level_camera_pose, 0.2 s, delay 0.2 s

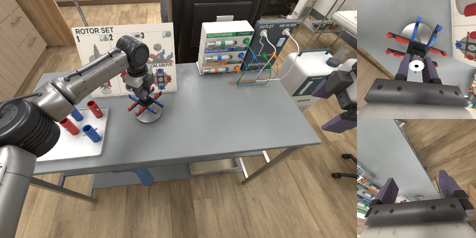R 355 294 232, -1 100 1, -24 1 -97, 94. L -137 446 433, 0 100 0, 46 0 89, 31. Base. Camera 584, 0 82 57, 100 0 0
R589573308499600501476501403094 L466611358500600500546500589031 B500500500

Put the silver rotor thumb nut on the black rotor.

L466612358500600500546500589026
